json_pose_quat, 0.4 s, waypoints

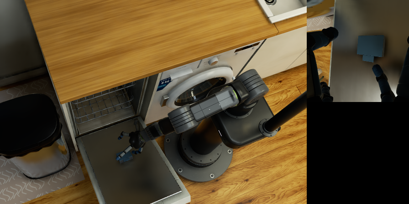R 509 -93 415, 47 -13 -87, -44 82 -36, 92, tips 0 -54 147, 112 0 131, 0 54 146, -111 0 132. Camera 798 360 2298, -26 -31 -91, -91 39 13
{"arm": {"position": [0.509, -0.093, 0.415], "rotation": [0.214, -0.267, 0.930, -0.134], "gripper": 0.092, "thumb": [0.000, -0.054, 0.147], "index": [0.112, 0.000, 0.131], "middle": [0.000, 0.054, 0.146], "ring": [-0.111, 0.000, 0.132]}}

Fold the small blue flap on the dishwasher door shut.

{"arm": {"position": [0.487, -0.100, 0.510], "rotation": [0.213, -0.267, 0.930, -0.133], "gripper": 0.094, "thumb": [0.000, -0.055, 0.147], "index": [0.115, 0.000, 0.129], "middle": [0.000, 0.055, 0.146], "ring": [-0.115, 0.000, 0.128]}}
